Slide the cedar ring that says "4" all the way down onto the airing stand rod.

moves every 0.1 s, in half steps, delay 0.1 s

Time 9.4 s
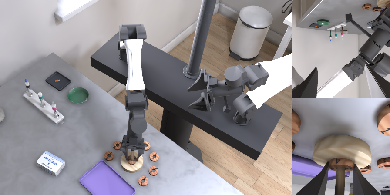C552 R506816422494573432599495486061 L553774462408538507497512401075

hold
R497526514
R500496525506502502500
R502462545506504502500
R503426573
R505394603508504501500
R507364623510504501500
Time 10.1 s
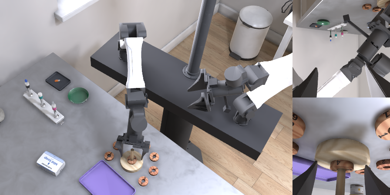C552 R506813428493575434599496485074 L553774462408538507497512401075

R506350625509504503500
R509348592499502502500
R508364556492502499500
R508408532492502499500
R504448518
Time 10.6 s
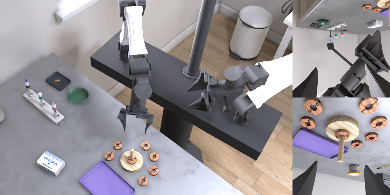C552 R508787439494571430599495486074 L553774462408538507497512401075

hold
hold
hold
hold
hold
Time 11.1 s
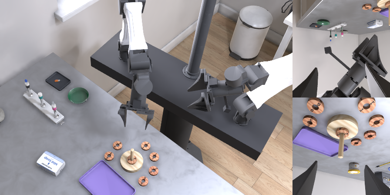C552 R508787441494572431599495486074 L553774462408538507497512401075

hold
hold
hold
hold
hold
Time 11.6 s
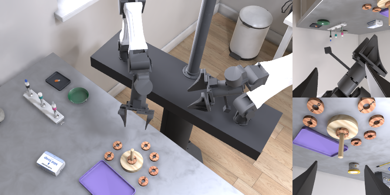C552 R508787441494572431599495485074 L553774462408538507497512401075

done
